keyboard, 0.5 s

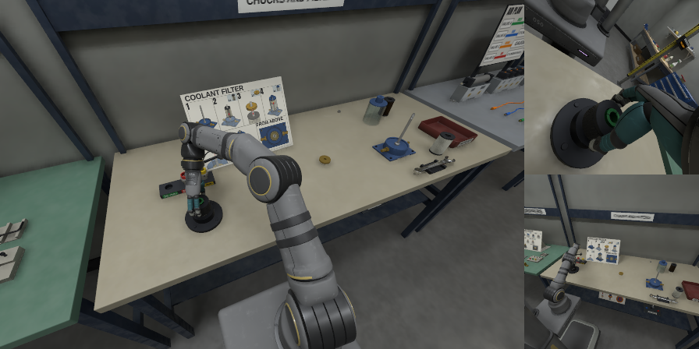R -195 536 400, -1 100 0, -8 0 -100, 64, tips 12 1 105, 20 78 105, 5 77 105. Base. Camera 609, 0 71 70, 100 0 0

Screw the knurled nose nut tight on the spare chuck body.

> a1 s1 q10 x1
